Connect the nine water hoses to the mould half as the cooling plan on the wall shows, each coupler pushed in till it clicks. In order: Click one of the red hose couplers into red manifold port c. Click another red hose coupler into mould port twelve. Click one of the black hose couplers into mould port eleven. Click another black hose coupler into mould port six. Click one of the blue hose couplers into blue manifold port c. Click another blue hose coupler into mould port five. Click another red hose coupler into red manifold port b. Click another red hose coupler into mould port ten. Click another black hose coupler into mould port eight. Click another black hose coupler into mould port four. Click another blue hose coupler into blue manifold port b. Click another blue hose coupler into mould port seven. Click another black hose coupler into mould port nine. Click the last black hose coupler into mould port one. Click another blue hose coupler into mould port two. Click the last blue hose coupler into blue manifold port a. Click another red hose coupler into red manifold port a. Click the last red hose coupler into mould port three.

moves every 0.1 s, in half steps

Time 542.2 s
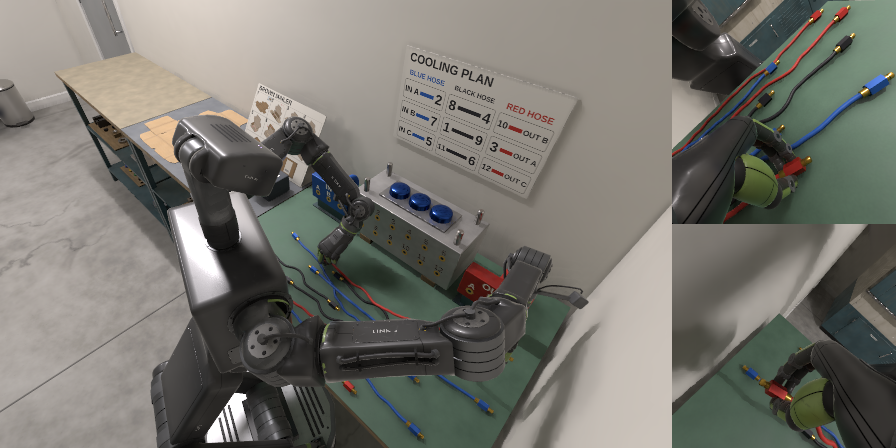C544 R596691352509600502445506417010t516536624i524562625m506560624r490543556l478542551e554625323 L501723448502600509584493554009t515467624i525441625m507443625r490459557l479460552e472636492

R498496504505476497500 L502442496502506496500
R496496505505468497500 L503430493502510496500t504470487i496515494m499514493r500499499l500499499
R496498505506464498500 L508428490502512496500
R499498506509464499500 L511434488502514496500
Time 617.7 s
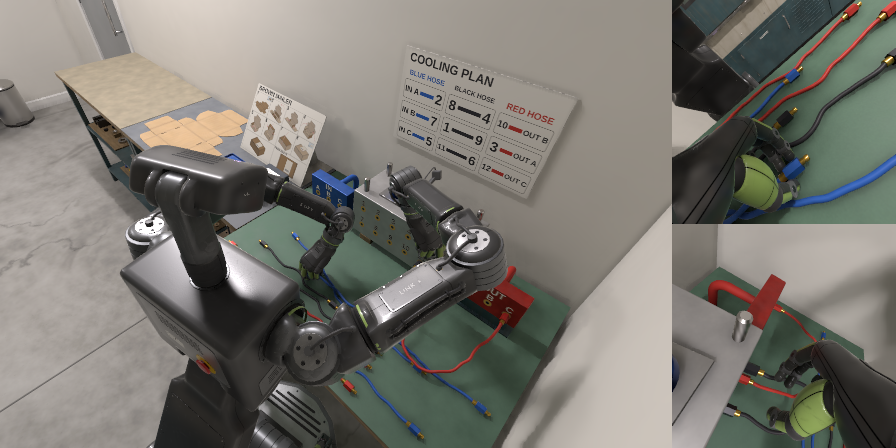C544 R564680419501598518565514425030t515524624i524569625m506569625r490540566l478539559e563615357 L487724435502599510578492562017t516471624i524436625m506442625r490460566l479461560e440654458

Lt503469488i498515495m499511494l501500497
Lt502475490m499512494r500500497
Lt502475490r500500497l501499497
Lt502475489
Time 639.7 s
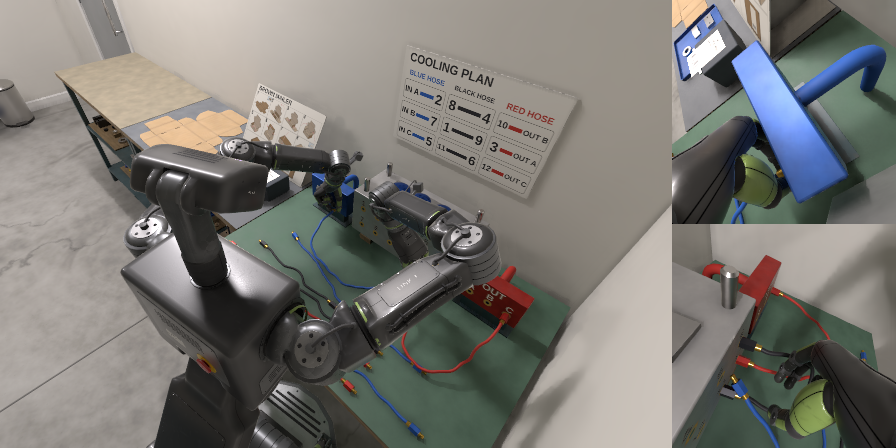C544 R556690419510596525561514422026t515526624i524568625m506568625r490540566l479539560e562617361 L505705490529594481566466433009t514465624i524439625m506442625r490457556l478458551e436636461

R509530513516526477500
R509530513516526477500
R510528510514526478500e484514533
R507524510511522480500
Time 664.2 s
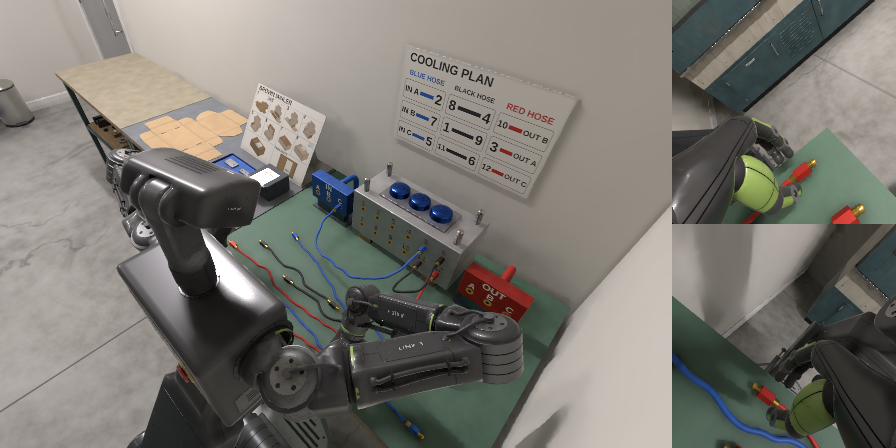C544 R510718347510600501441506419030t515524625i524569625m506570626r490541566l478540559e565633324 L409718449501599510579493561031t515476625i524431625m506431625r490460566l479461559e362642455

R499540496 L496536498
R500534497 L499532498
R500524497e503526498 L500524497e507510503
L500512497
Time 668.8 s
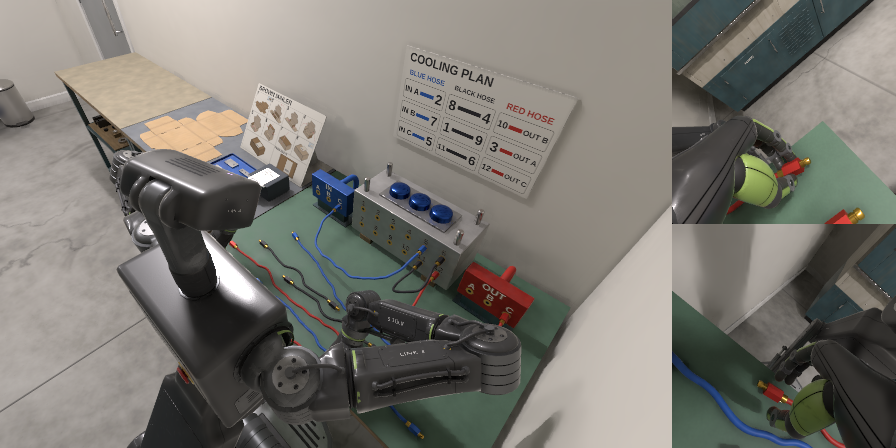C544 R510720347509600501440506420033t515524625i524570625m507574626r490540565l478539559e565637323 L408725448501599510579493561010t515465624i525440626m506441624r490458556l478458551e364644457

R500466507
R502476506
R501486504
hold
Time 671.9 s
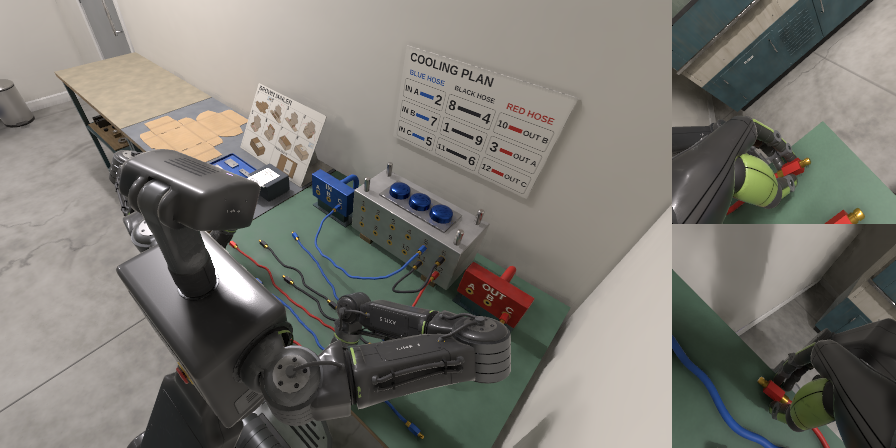C544 R508724345509600501451505413018t515531625i524564626m507565625r490540566l478539559e565641329 L408725448501599510579493561010t515465624i525440626m506441624r490458556l478458551e364644457

Rt500500499i500500499m500495500
hold
Rm500499501
Rt501514496i499495499m499498499r500500499l501500499
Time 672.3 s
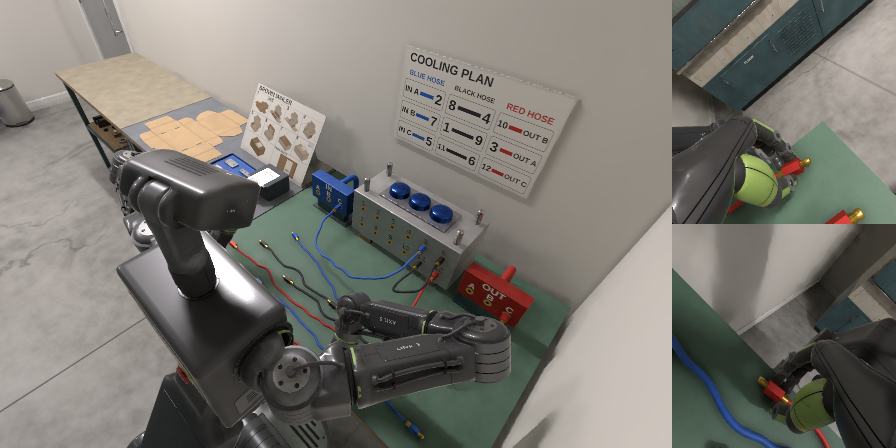C544 R508725346509600501451505413016t515531625i524565625m507560624r490540566l478539559e565641329 L408725448501599510579493561010t515465624i525440626m506441624r490458556l478458551e364644457

Rt503525491i498490497m499494497r500500497l501500498
Rt504531487i498486495m499489495l501500497
Rt503527489i498485495m500488495r500500497
R502504503t503526489i498486496m500489495r500500497l500500498
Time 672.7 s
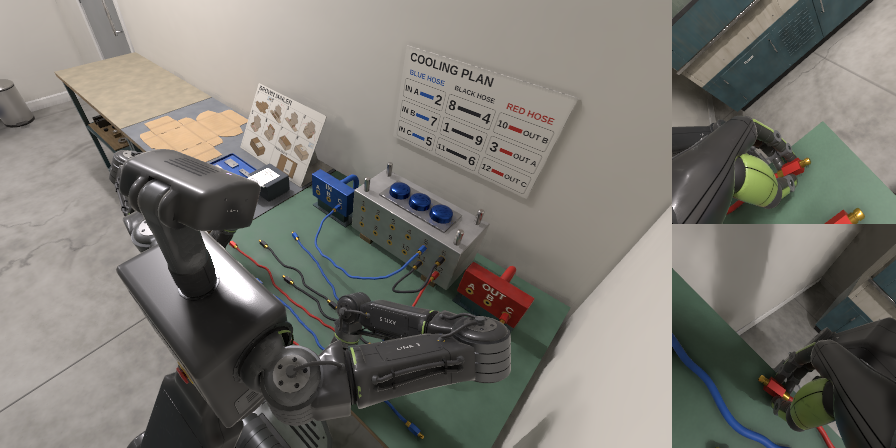C544 R508725346509600501451506413010t515537623i524564625m506560624r490540563l479540557e565641329 L408725448501599510579493561010t515465624i525440626m506441624r490458556l478458551e364644457

Rt503526488r500500497l500500498
R504500502t503527488r500500497l500501498 L501500502
R504484502m499488495r500500497l501501498 L503484500
R503464500502498499500e499470496 L503464500500504497500
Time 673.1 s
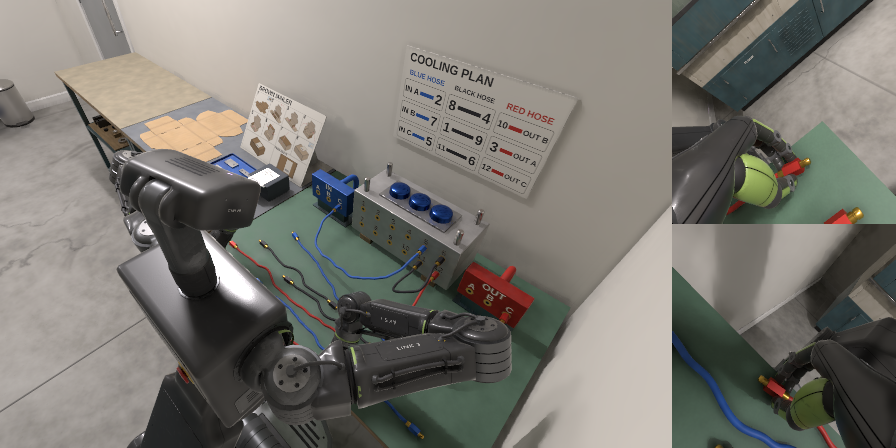C544 R509724346509600502451506413010t515537624i524564625m507560624r490540560l479540554e565640328 L408724448501599510579493561010t515465624i525440626m506441625r490458556l478458551e364644456

R502440499500494500500i498485495r500501497l500501498 L505438497500506497500
R504422499500492500500 L508420494502508499500
R513408501500490500500 L520408491503512498500
R521402502500486500500r499501499l500501498 L535400490504516495500
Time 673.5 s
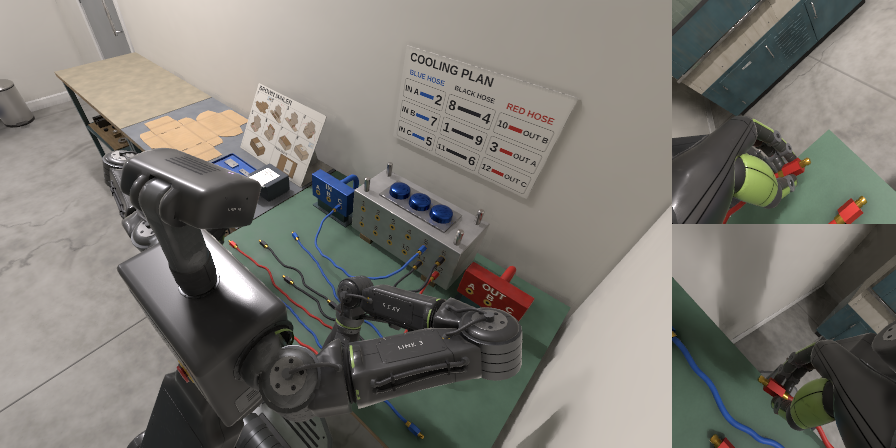C544 R510708347509600503456506410009t515537624i524564625m507560625r490541557l479541552e564630325 L411708448504599511582490556010t515465624i525440626m506441625r490458556l478458551e361642454

R532406507500480500500 L551402489503522493500
R540414511501476502500 L565412484503526493500
R549428514501474502500r500502499 L579428481504528492500e583450542
R558442516500472500500e492470479 L591442480505530489500e595442538
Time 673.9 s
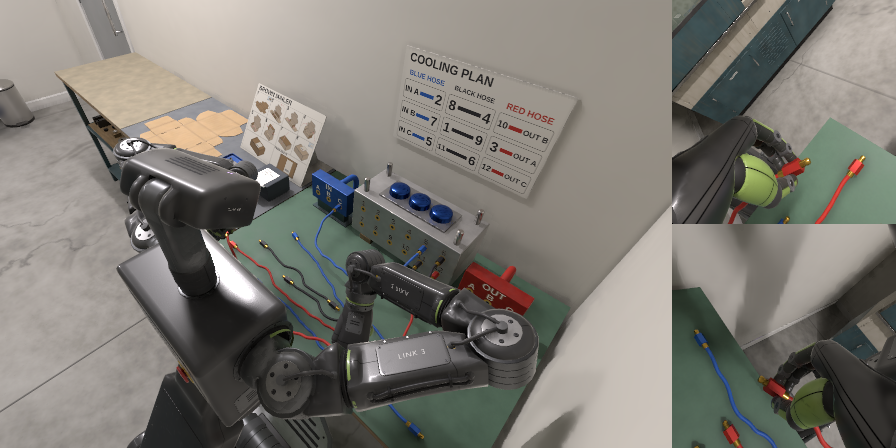C544 R517691349508600505469507405009t515537624i524564625m507560625r490542556l478542551e563620318 L422691446510599512589485542010t515465624i525440626m506441625r490458556l478458551e372634461

R561456518500470500500e492478486 L600454479504532488500
R563466520500470500500e495486489 L602466478502534489500
R563476520500470500500e493480493 L602474478502534489500
R564480518499468498500e488468494 L603480476501534487500
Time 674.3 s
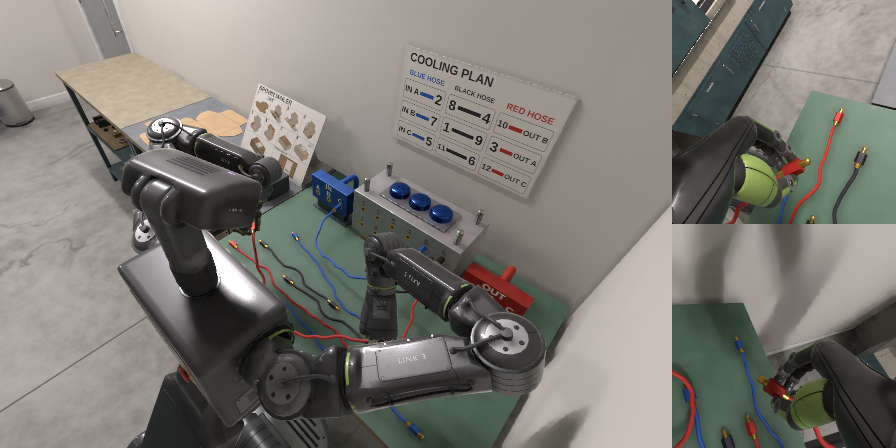C544 R532683354506600506493507400009t515537624i524564625m507560625r490543556l478542550e562616314 L447682441522597511596477516010t515465624i525440626m506441625r490458556l478458551e395623467

R565484520499468498500e488468496 L604486478500536486500
R564488521500468500500e495486493 L603490479498536487500
R564492521502468499500e501500494 L605492480498534487500
R564496521502468499500e507516493 L605494480498534487500
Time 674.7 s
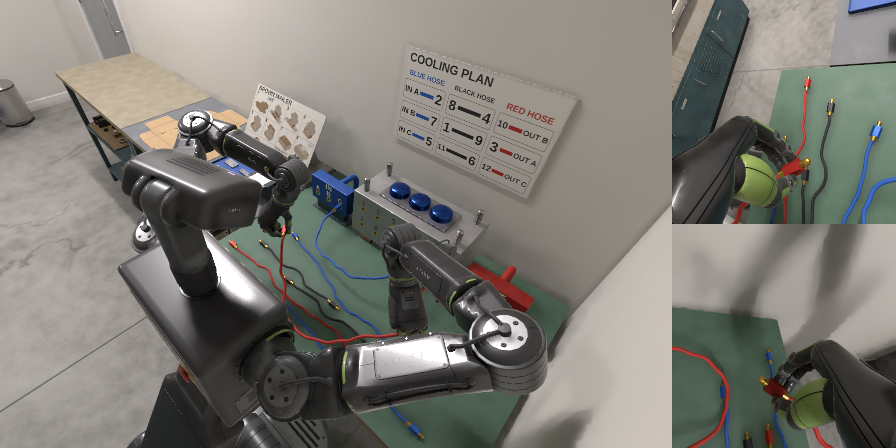C544 R546680359504600508517507402009t515537624i524564625m507560625r490543556l478542550e560612313 L470679436532595503594468491010t515465624i525440626m506441625r490458556l478458551e416619466

R564498518500470500500 L605498480498534487500
R563500520500470500500 L604500481498534487500
R564504521500470500500 L604506481496534488500
R562510522500470500500 L602510482495534489500
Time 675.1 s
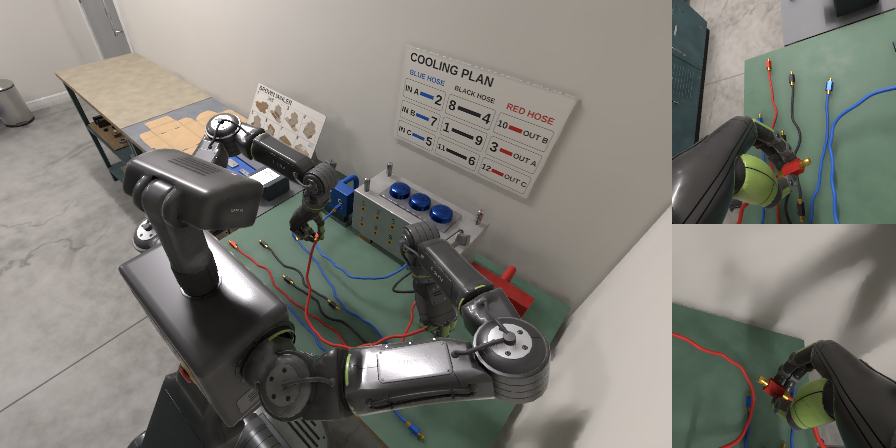C544 R561680364501600508539507408009t515537624i524564625m507560625r490543556l478542550e561615312 L494680431539592491586460469010t515465624i525440626m506441625r490458556l478458551e434620463

R562516522502470499500 L602518482495532489500
R559522522502470499500 L601526483495532489500
R558530520500472500500 L597536485495530489500
R555536520500474500500 L593544486495528489500
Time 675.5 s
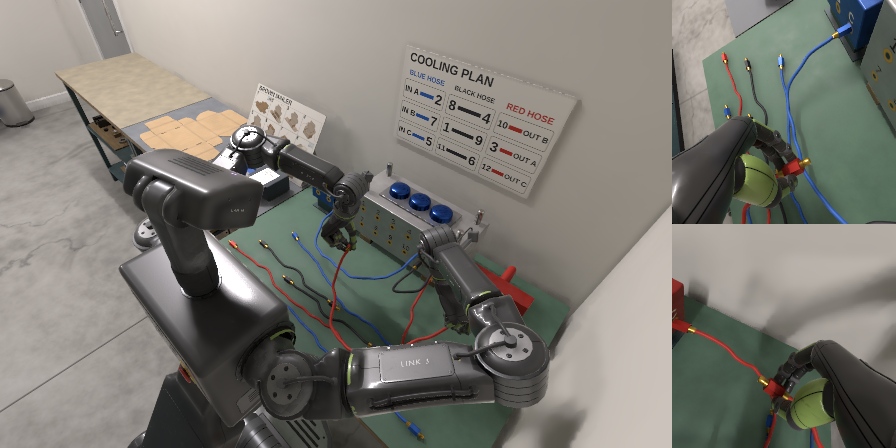C544 R572684368499600508556507417009t515537624i524564625m507560625r490543556l478542550e563619312 L514684427541589479575454453010t515465624i525440626m506441625r490458556l478458551e449626457

R550544519502478499500 L584554487496524491500
R544548518502482499500 L572558488495520493500
R535546515500486497500 L556554493497514495500
R524540510500488497500e503514515 L541548496497510495500
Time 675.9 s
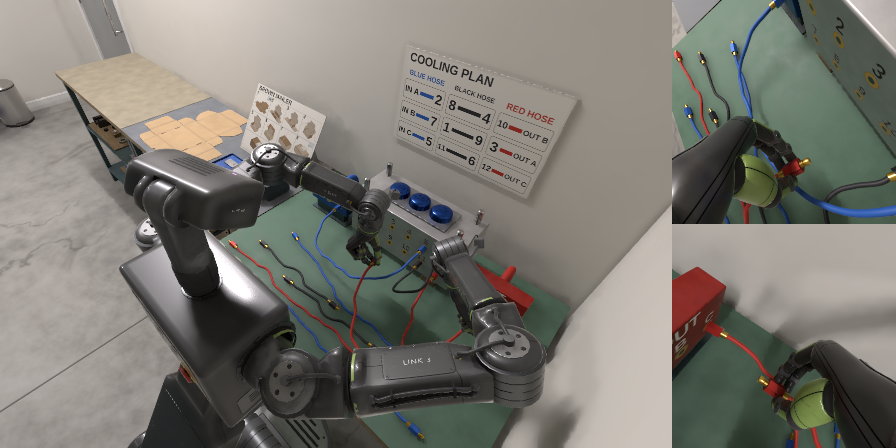C544 R584696372497600507569507428009t515537624i524564625m507560625r490543556l478542550e564624314 L533697423540586468563449442010t515465624i525440626m506441625r490458556l478458551e460634451

R513532508502492499500 L528538498499508496500
R506522505502496499500 L516528499
R503510500 L507514500499502498500
R500502500
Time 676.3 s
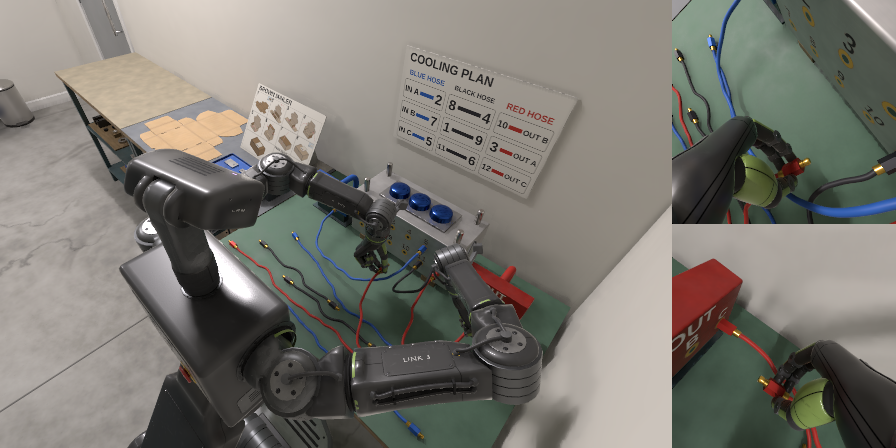C544 R587701373497600508572507431009t515537624i524564625m507560625r490543556l478542550e564625315 L538704422540585466560447440010t515465624i525440626m506441625r490458556l478458551e463639448

hold
hold
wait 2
R494496499 L496498501
R493494500
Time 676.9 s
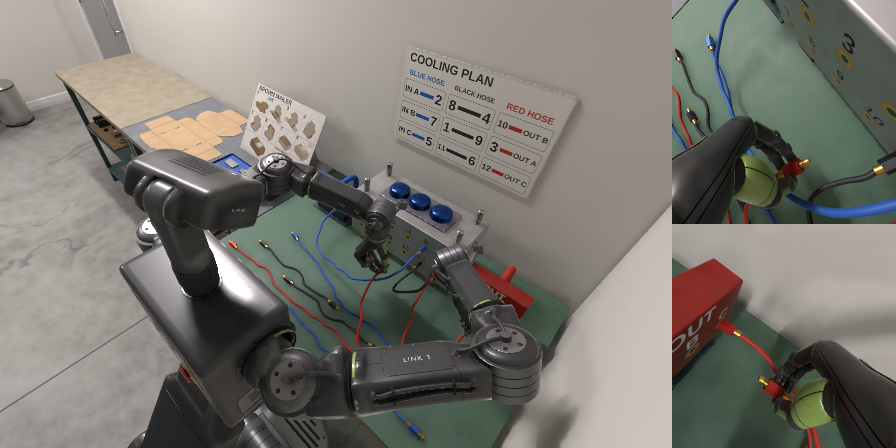C544 R587701373498600508572507430009t515537624i524564625m507560625r490543556l478542550e564626316 L538704422541585466560447440010t515465624i525440626m506441625r490458556l478458551e463639448

hold
hold
hold
R507504510498498501500 L505502511498498501500
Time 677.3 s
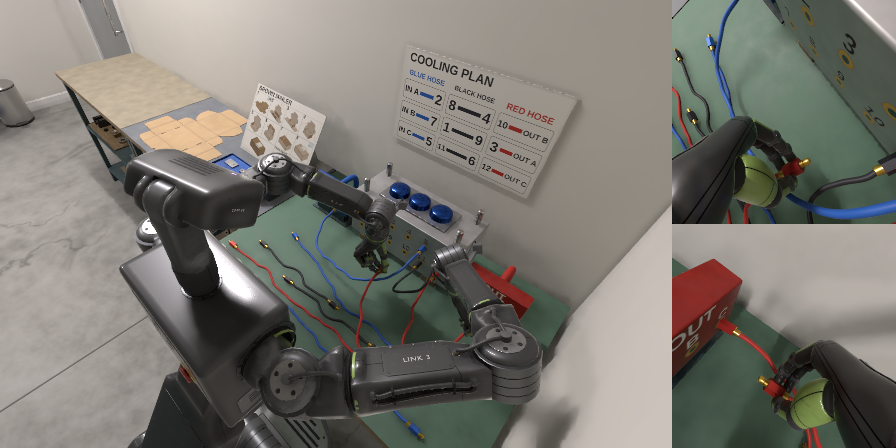C544 R587701374498600508572507431009t515537624i524564625m507560625r490543556l478542550e564625316 L538704423541585466560447440010t515465624i525440626m506441625r490458556l478458551e463639448

R517510520 L516508523497496502500
R522512528497498502500 L525512529495494503500
R524514534497498502500 L530514533495492506500
R528514537498498501500 L531514537495494506500
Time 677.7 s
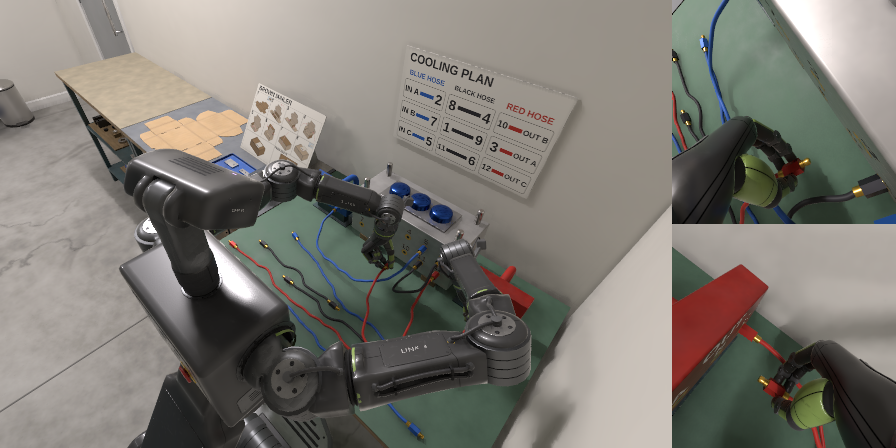C544 R592704379495600506572507431009t515537624i524564625m507560625r490543556l478542550e564628323 L544707428539585465564447445010t515465624i525440626m506441625r490458556l478458551e467642445

R530514535498498501500 L531512537495494503500
R529508534 L529508534e528524463
R525502532 L526504530
R520498525 L522502524
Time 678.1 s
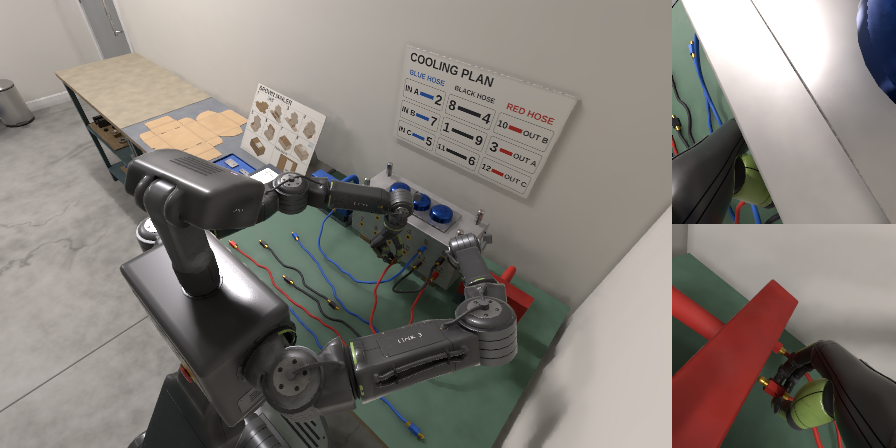C544 R599707387494600505573507432009t515537624i524564625m507560625r490543556l478542550e563631331 L551709437538585463567447448010t515465624i525440626m506441625r490458556l478458551e473646437

R517498520 L517498520
R513498515 L510498515
R508496511 L505498511
R503496505 L502498506
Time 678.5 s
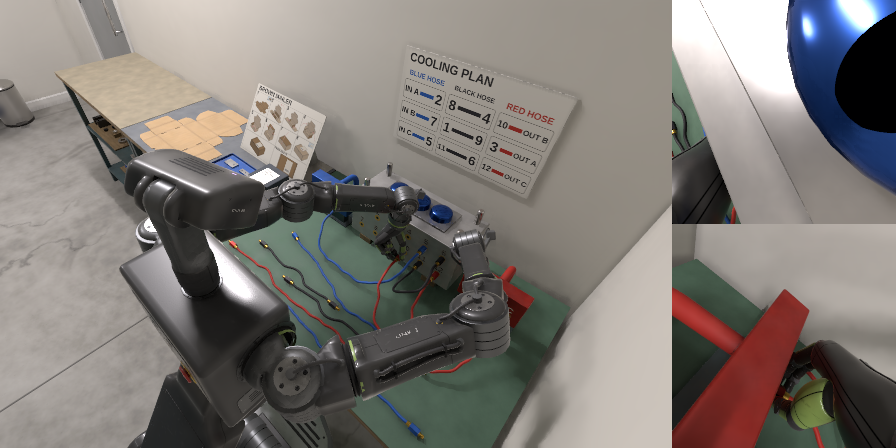C544 R602707390494600505573507432009t514537624i524564625m507560625r490543556l478542550e562632336 L554709439538585463567447448009t514465624i525440626m506441625r490458556l478458551e477647431

hold
hold
L487498492
L474496477
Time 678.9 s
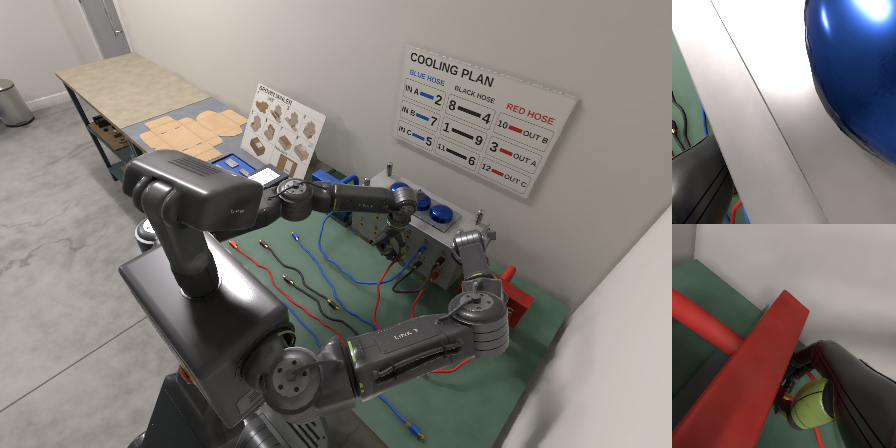C544 R602707390494600505573507432009t514537624i524563625m507560625r490543556l478542550e562632336 L553709438539585464567447447010t514465624i525440626m506441625r490458556l478458551e476647432

R498496504 L459498463
L454498459e463504548
L460496464
L472496473
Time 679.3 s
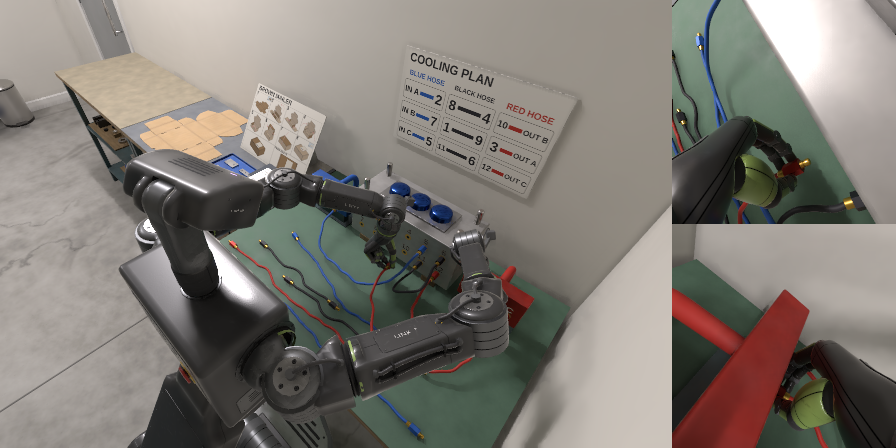C544 R602707390495600505573507432009t514537624i524563625m507560625r490543556l478542550e562632336 L546709431539585464567447447010t514465624i525440626m506441625r490458556l478458551e469647443

L485498486
hold
hold
hold
L503498508498500501500
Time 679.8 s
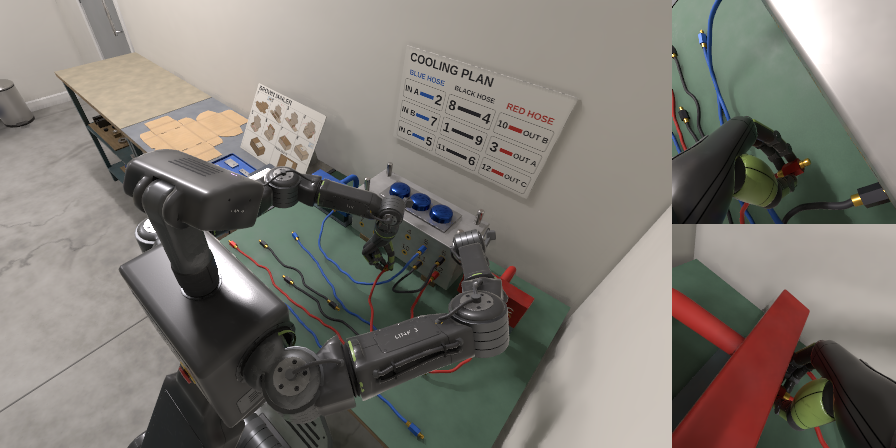C544 R602707390494600505573507432009t514537624i524563625m507560625r490543556l478542550e562632336 L544709429539585464567447448010t514465624i525440626m506441625r490458556l478458551e467647444

L510498515
L518496519
L522496524500498500500
L523496526
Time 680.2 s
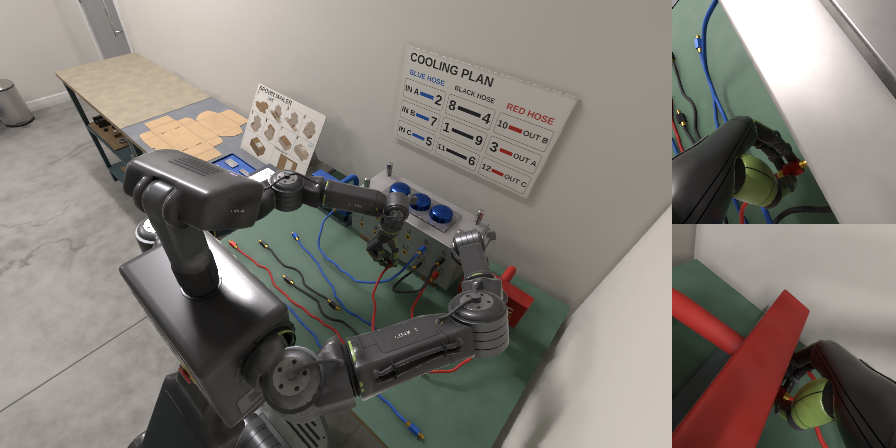C544 R602707390494600505573507432009t514537624i524563625m507560625r490543556l478542550e562632336 L548709433538585464568447448010t514465624i525440626m506441625r490458556l478458551e471647440

L522498528497498500500
L520498525
L517498520
L513496515
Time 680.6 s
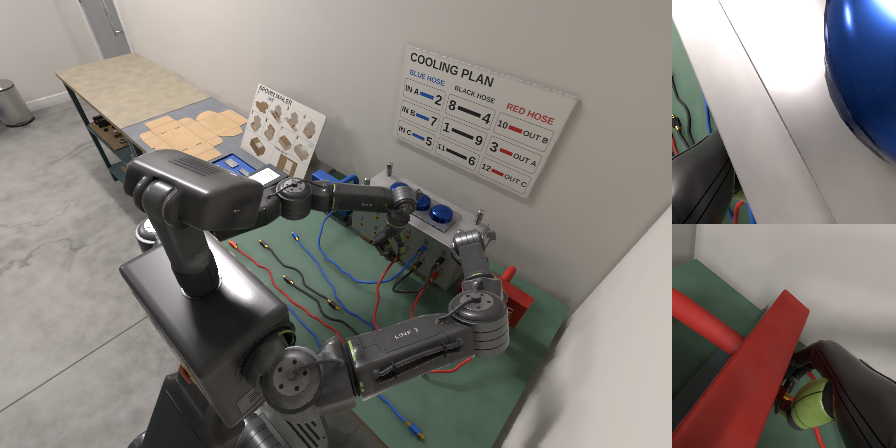C544 R602707390494600504573507432009t514537624i524563625m507560625r490543556l478542550e562632336 L553709438538584463568447450010t514465624i525440626m506441625r490458556l478458551e476647432

L507498510
L501498504
hold
hold
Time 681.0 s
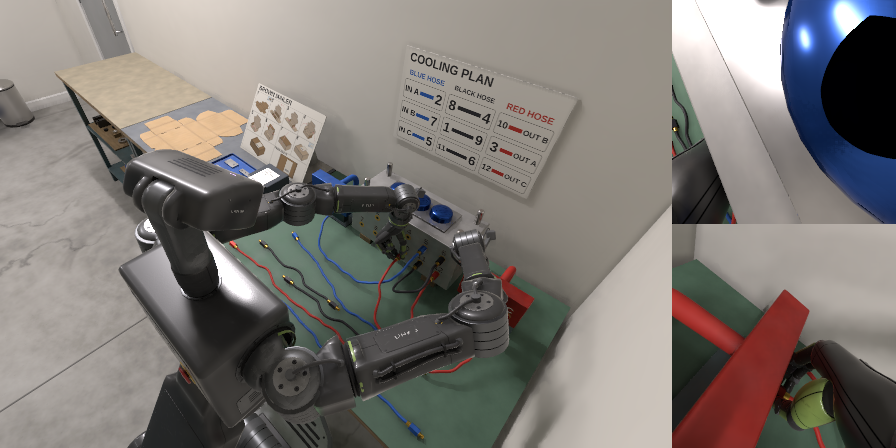C544 R602707390495600505573507432009t514537624i524563625m507560625r490543556l478542550e562632336 L554709439538584463568447450009t514465624i525440626m506441625r490458556l478458551e478648429

R504496509502502499500 L503498505500496500500
R506496515502506499500 L506496508500494500500
R510496518502506499500 L503496505502494499500
R511496519502504499500 Le512502472
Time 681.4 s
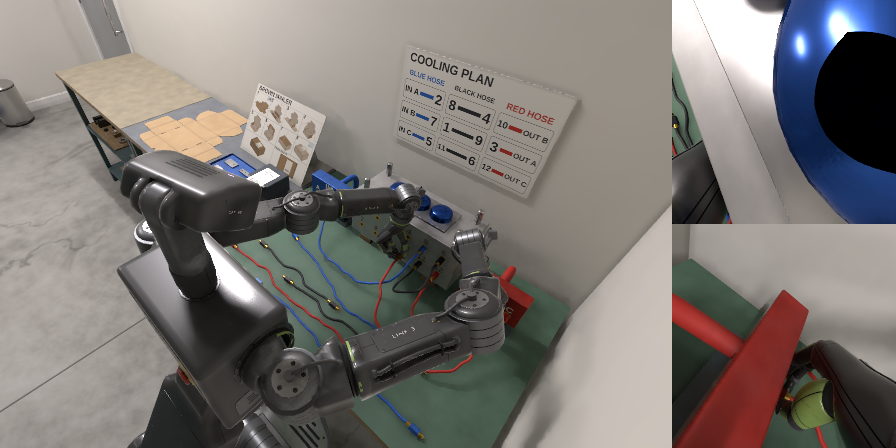C544 R602707390494600504570507429009t512537623i524563625m506561625r490543556l478542550e562634339 L555708440540585464570447452009t514465624i525440626m506441625r490458556l478458551e481648422

R509496520502502499500 Lt504471487i496518493m499514493r500499500e510500476
L501498504500500500500e509500479
hold
hold
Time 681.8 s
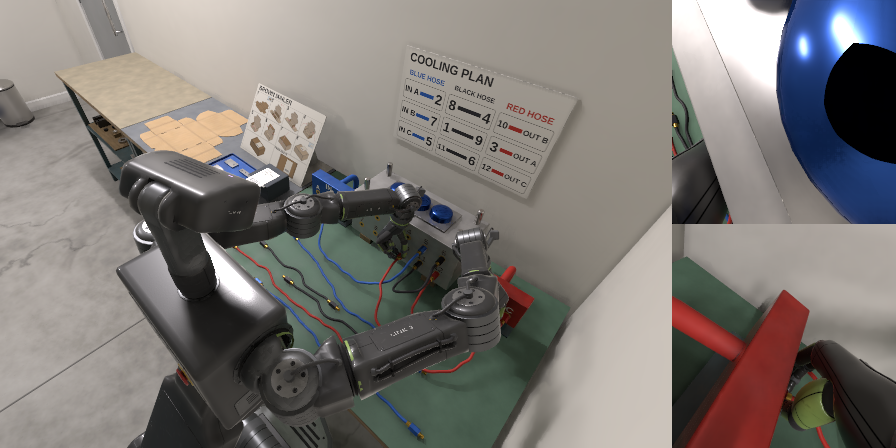C544 R603708390494600504568507427009t510538623i524563625m506562625r490543556l478542550e561634340 L555708440540585464570447452009t514465624i525440626m505441625r490457556l478458551e483648419

hold
hold
L503502508504502495500
L501504509509504491500
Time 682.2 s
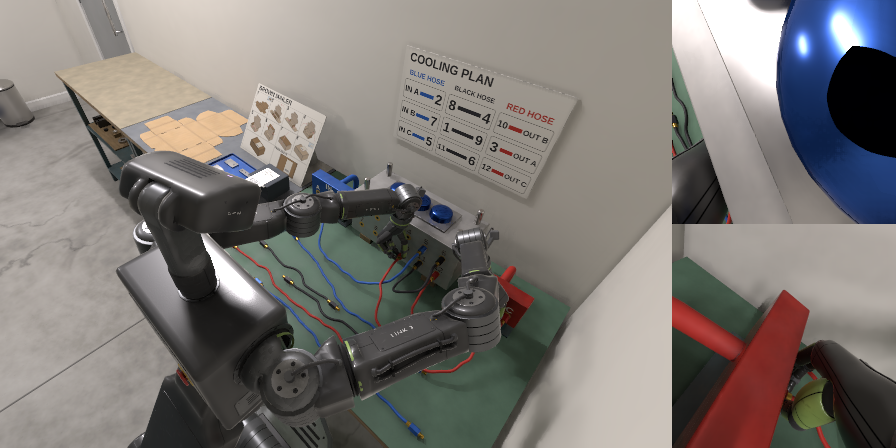C544 R603708390494600504568507427009t510538623i524563625m506562625r490543556l478542550e561634340 L555708440540585465570447452009t514465624i525440626m505441625r490457556l478458551e481648423

L500504510509506489500
L502502510506502491500
L506500513500498497500
L510498515500496500500
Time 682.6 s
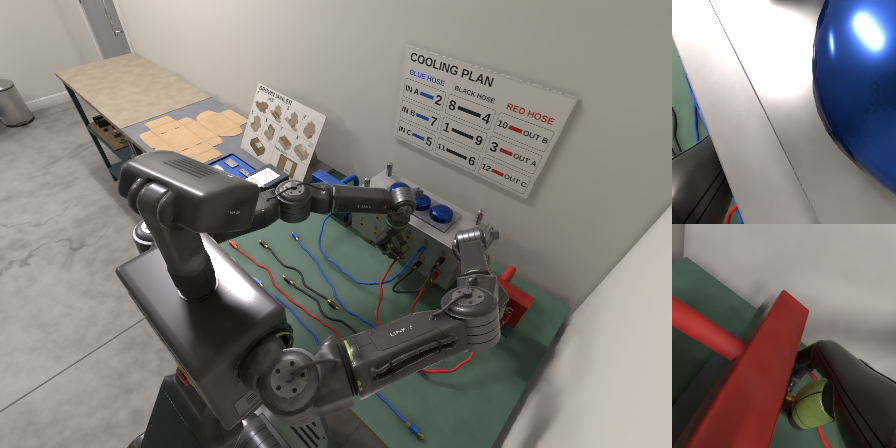C544 R603707390494600504568507427009t510538623i524563625m506562625r490543556l478542550e561634340 L555709441543584467566446448009t512465624i525441626m505441625r490457556l478458551e477648431

L513498515502496499500
L513498518504496495500
L513498518507496493500
L513498518510498490500
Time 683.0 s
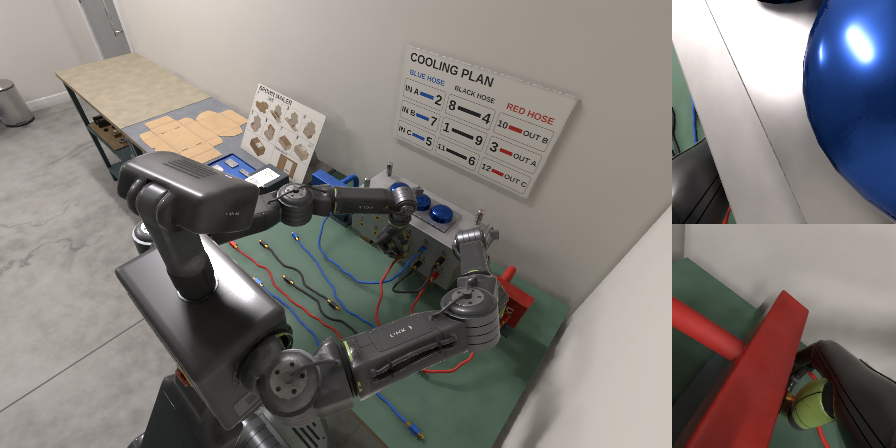C544 R603707390494600504568507427009t510538623i524563625m506562625r490543556l478542550e561634340 L556709442545584470566446448009t512465624i525441626m504441625r490457556l478458551e477648430

L514498520512498489500
L514498520510498490500
hold
L509498516505500497500
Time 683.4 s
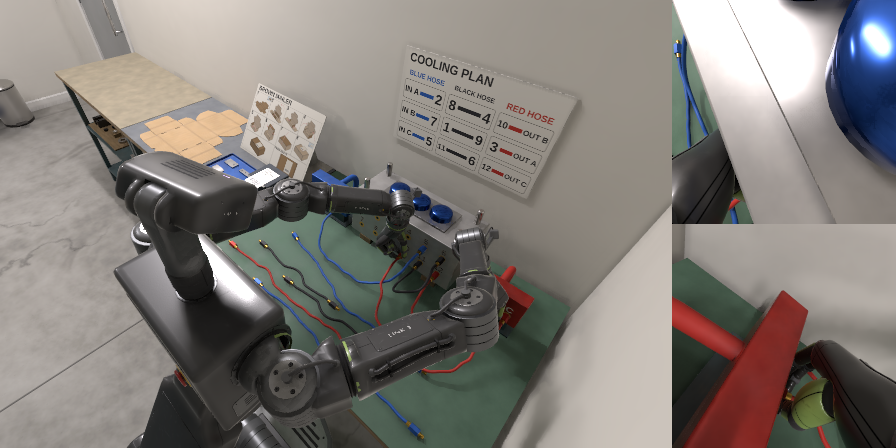C544 R602707391494600504568507427009t511538623i524563625m506562625r490543556l478542550e561634341 L557709442548584474564446446009t511464623i525440626m504440625r490457556l478458551e475648433

L501498509507502495500
L496500505507504495500
L496500505504504495500e488506521
L496500505
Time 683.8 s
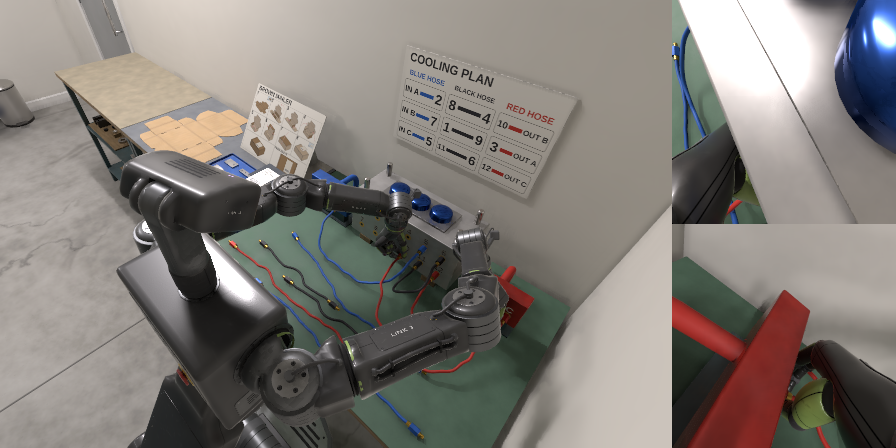C544 R603708390494600503568507427009t510538623i524563625m506562625r490543556l478542550e561634340 L556709441549583476562446443009t513465624i525440626m505441625r490457556l478458551e473648438

hold
hold
R494492509
R486492500
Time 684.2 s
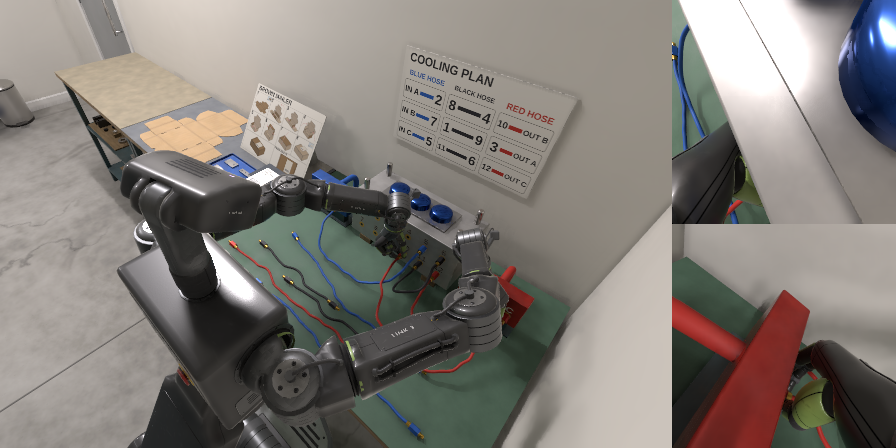C544 R602707391494600504569507428009t510539623i524563625m506562625r490543556l478542550e561634339 L556709441550583475561446443009t513465624i525440626m505441624r490457556l478458551e472648438

R481494491
R481496484 L496498505
R485496486t506523490i498488496m499487494
hold
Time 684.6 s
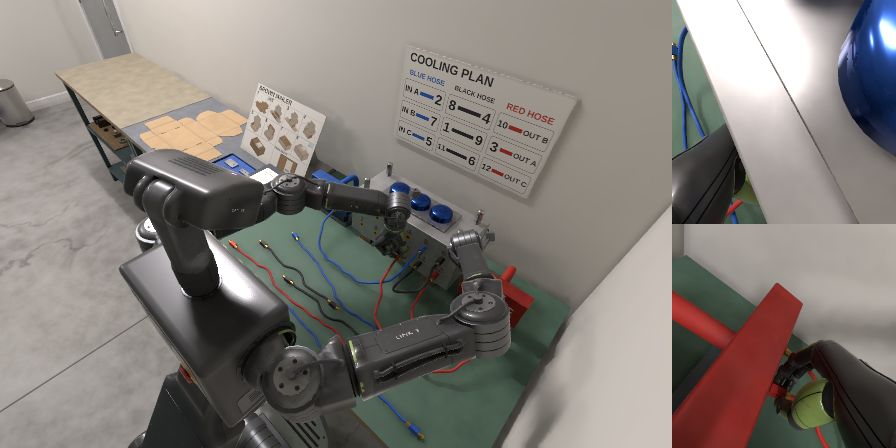C544 R600707389495600505569507428009t511538623i524563625m507562625r490543556l478542550e563632335 L556709441550583475562446443009t513466624i525441626m505442624r490457556l478458551e472648439

R497496500
hold
R496496498
R488494489
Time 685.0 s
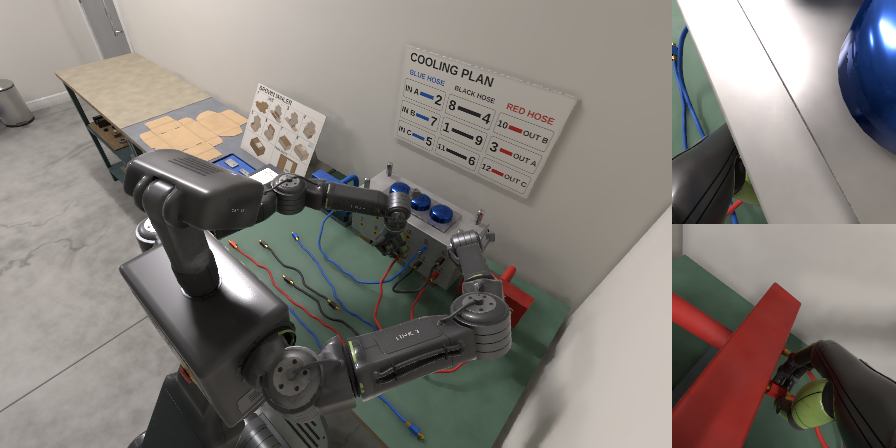C544 R599707388495600505569507428009t511538623i525563625m507562625r490543556l478542550e563632335 L556709441550583475562446443009t513466624i525441626m505442624r490457556l478458551e472648439

R479492481 L498498504
R472490473
R470490472
R474492477
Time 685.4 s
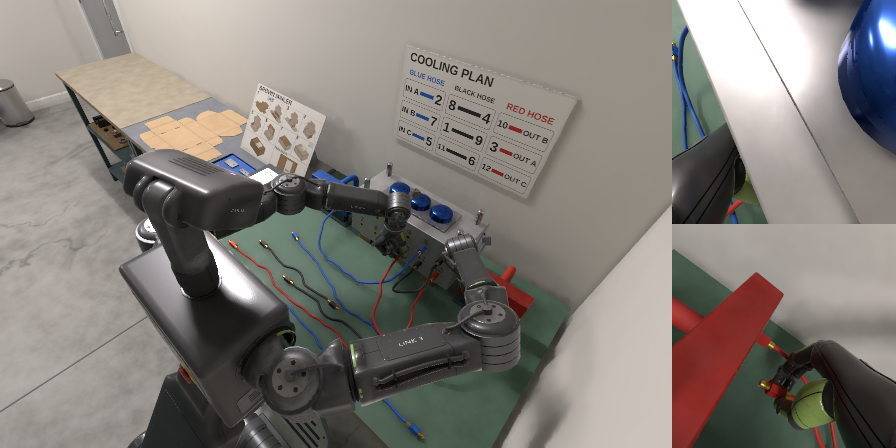C544 R595705383495600505569507428009t511538623i525563625m507562625r490543556l478542550e564630328 L556709441550583475562446443009t513466624i525441626m505442624r490457556l478458551e472648439

R480494482e501490487
hold
R496496498
hold
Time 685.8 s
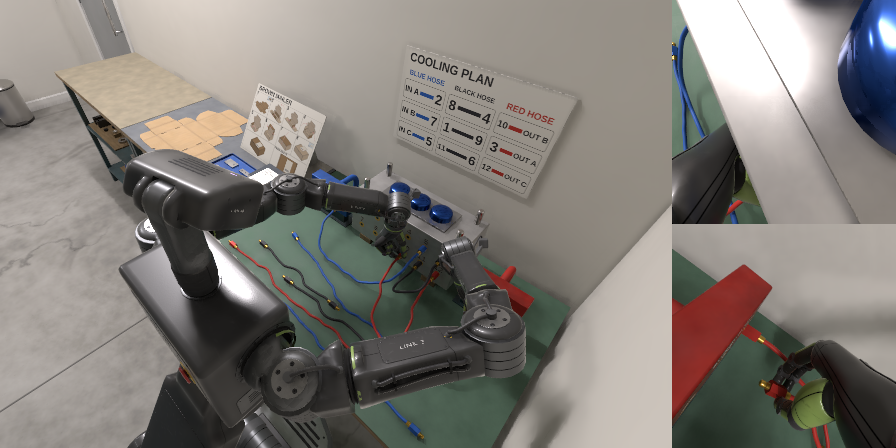C544 R592705381495600505569507428009t511538623i525563625m507562625r490543556l478542550e564628326 L556709441550583475562446443009t513466624i525441626m505442624r490457556l478458551e472648439

hold
R503498508498502501500
R510498515498504501500
R517500520498504501500
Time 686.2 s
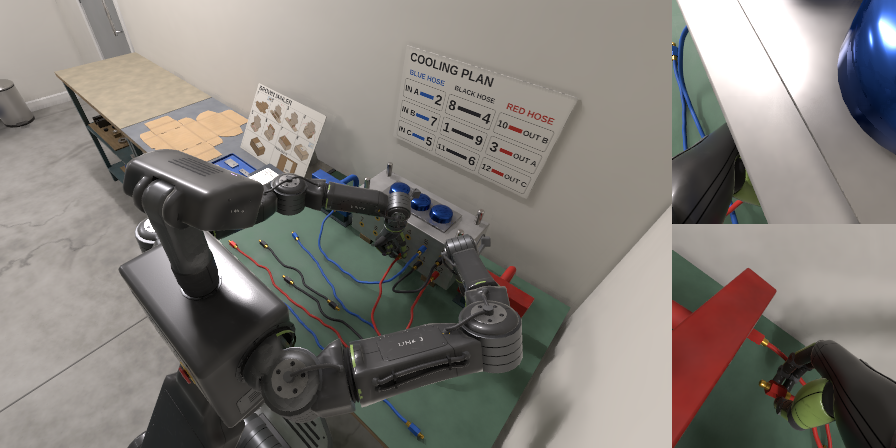C544 R594705383494600504568507427009t511538623i525563625m507562625r490543556l478542550e564629328 L556709441550583475562446443009t513466624i525441626m505442624r490457556l478458551e472648439

R522500524498504501500
R524498527498506501500
R524498527498506501500
R520498525t507526489i497487496m498485494
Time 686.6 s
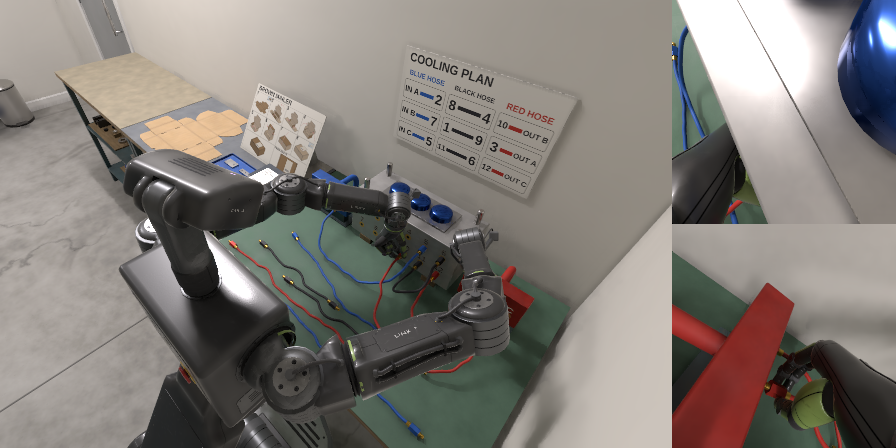C544 R599706388493600503565507424009t511538623i525562625m507562625r490543556l478542550e562631336 L556709441550583475562446443009t513466624i525441626m505442624r490457556l478458551e472648439

R518498522499502498500t507527488i497486495m498485493
R513498515
R508498511m499485493
hold
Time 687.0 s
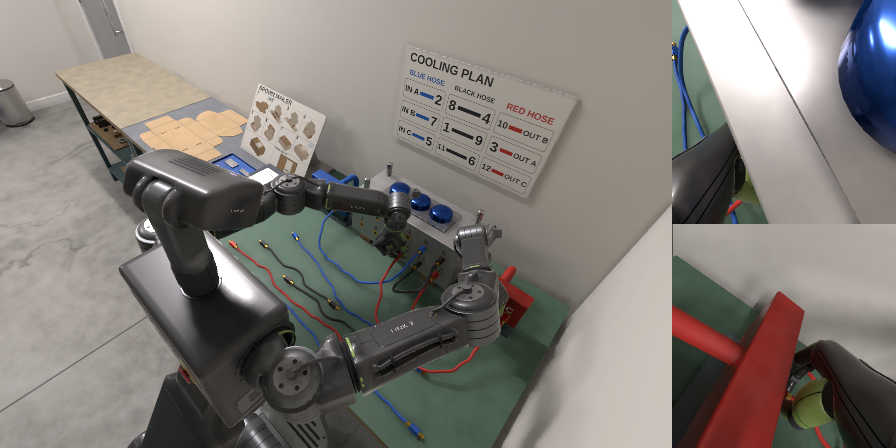C544 R602706391493600502564506424009t510538623i524562625m506562626r490543556l478542550e561633341 L556709441550583475562446443009t513466624i525441626m505442624r490457556l478458551e472648439

R502496506502500499500
hold
hold
R489494491
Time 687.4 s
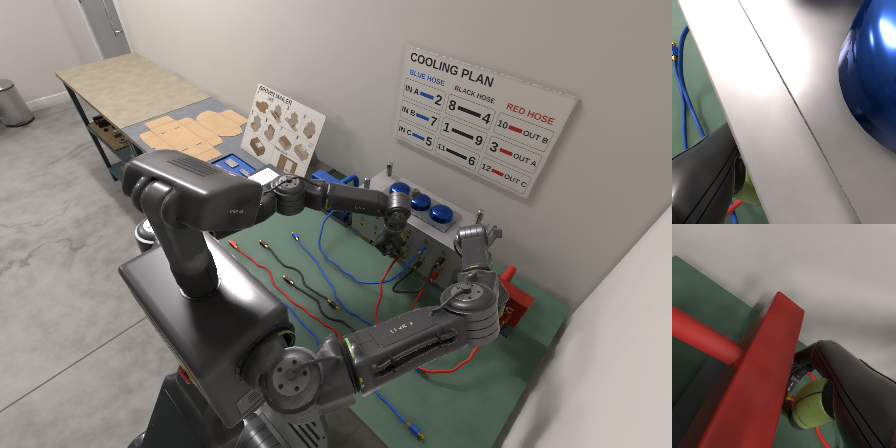C544 R602706391493600503564507423009t510538623i524562625m506562626r490543556l478542550e560634342 L556709441550583475562446443009t513466624i525441626m505442624r490457556l478458551e472648439

R476492476504498499500
R461490454507494503500
R451484444511492505500
R451482444513492505500
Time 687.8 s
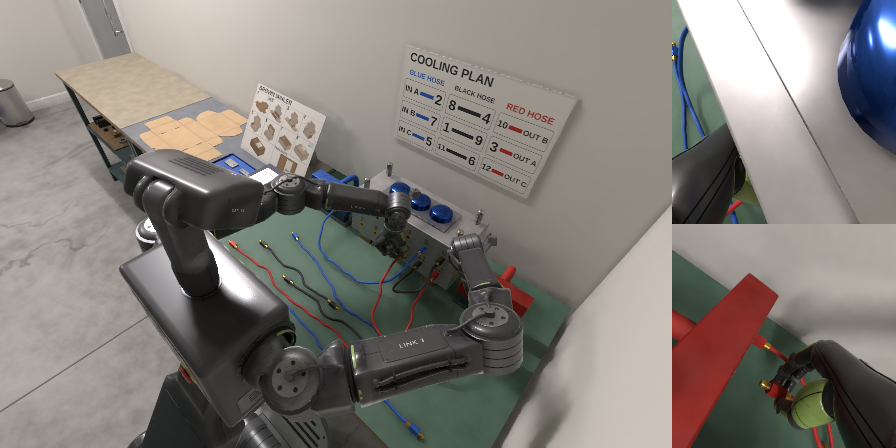C544 R594704382491599509567513427009t511538623i524562625m506562625r490543556l478542550e564629327 L556709441550583475562446443009t513466624i525441626m505442624r490457556l478458551e472648439

R457482452513492505500
R466484463512492504500
R476488476510494503500
R486492488505496504500
